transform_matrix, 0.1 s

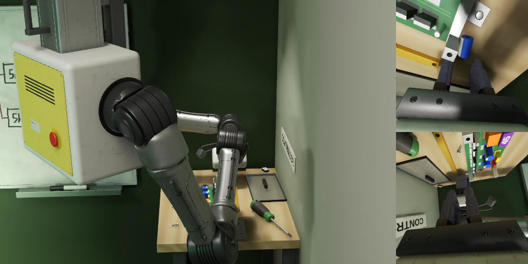R 473 23 133, 38 53 -75, -81 59 0, 15. L 590 169 31, -7 2 -100, 37 93 0, 30. Base. Camera -624 -1296 884, 56 75 -34, 80 -61 -2
right matrix: -0.444 -0.810 0.384 0.473 -0.610 0.587 0.532 0.023 -0.656 0.002 -0.754 0.133; gripper: 0.015
left matrix: -0.928 0.366 -0.066 0.590 0.365 0.931 0.025 0.169 0.070 -0.001 -0.998 0.031; gripper: 0.030
base: 0.000 0.000 0.000

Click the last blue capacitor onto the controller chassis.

right matrix: -0.444 -0.810 0.384 0.473 -0.610 0.587 0.533 0.023 -0.656 0.003 -0.754 0.133
left matrix: -0.928 0.365 -0.067 0.589 0.364 0.931 0.026 0.169 0.072 0.000 -0.997 0.018
